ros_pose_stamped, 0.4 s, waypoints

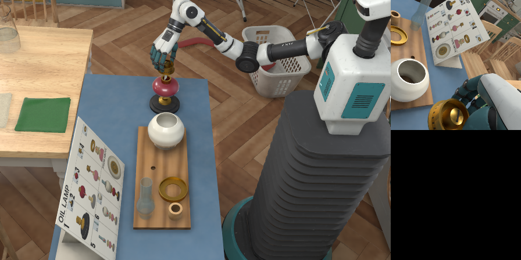R 593 -284 1044, 0 0 -100, 62 78 0, 50, tips 15 16 124, 22 81 126, 4 81 125, -12 74 122, -27 76 109. Base. Camera 638 1062 2121, -10 -68 -73, -99 4 9
pose: {position: {x: 0.5931, y: -0.2844, z: 1.0439}, orientation: {x: 0.328, y: 0.945, z: 0.000, w: 0.002}}
gripper: {position: 0.0499}
thumb: {thumb_x: 0.0149, thumb_y: 0.0158, thumb_z: 0.1243}
index: {index_x: 0.0219, index_y: 0.0809, index_z: 0.1257}
middle: {middle_x: 0.0041, middle_y: 0.0805, middle_z: 0.1255}
ring: {ring_x: -0.0125, ring_y: 0.0737, ring_z: 0.1217}
little: {little_x: -0.0272, little_y: 0.0758, little_z: 0.1091}
base: {forward: 0.0000, left: 0.0000, turn_left: 0.000}

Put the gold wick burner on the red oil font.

pose: {position: {x: 0.5935, y: -0.3095, z: 1.0491}, orientation: {x: 0.324, y: 0.946, z: 0.000, w: 0.001}}
gripper: {position: 0.0351}
thumb: {thumb_x: 0.0169, thumb_y: 0.0419, thumb_z: 0.1184}
index: {index_x: 0.0209, index_y: 0.0638, index_z: 0.1235}
middle: {middle_x: 0.0045, middle_y: 0.0703, middle_z: 0.1234}
ring: {ring_x: -0.0125, ring_y: 0.0736, ring_z: 0.1217}
little: {little_x: -0.0272, little_y: 0.0756, little_z: 0.1091}
base: {forward: 0.0000, left: 0.0001, turn_left: 0.000}
